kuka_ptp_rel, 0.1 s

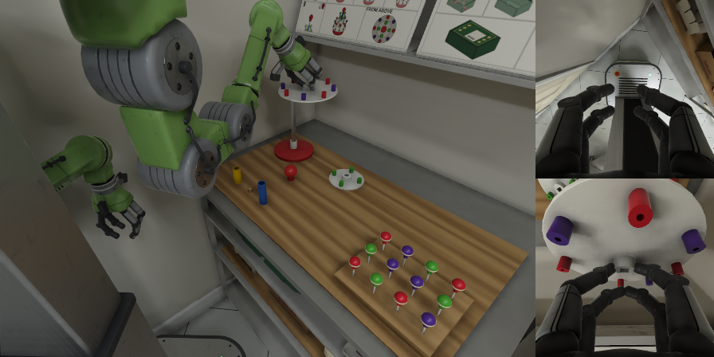R joints 18 4 70 54 123 113 77, 610 -456 295, 41 -49 -77, 76 65 0, 22, tips 18 -18 146, 18 19 146, -18 5 142, -18 -6 142. L joints -39 -59 61 98 44 -125 173, 242 70 25, 0 0 -100, 0 -100 0, 29, tips 18 23 147, 18 -22 146, -18 -22 146, -18 22 146. Torso joints 723. Base. Camera -320 -386 619, 80 7 -60, 5 -100 -6

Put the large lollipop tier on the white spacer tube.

R: PTP_REL {A1 -1.38, A2 2.36, A3 -1.54, A4 -1.26, A5 0.75, A6 -1.01, A7 0.20}
R: GRIP(6.7)
L: GRIP(29.3)
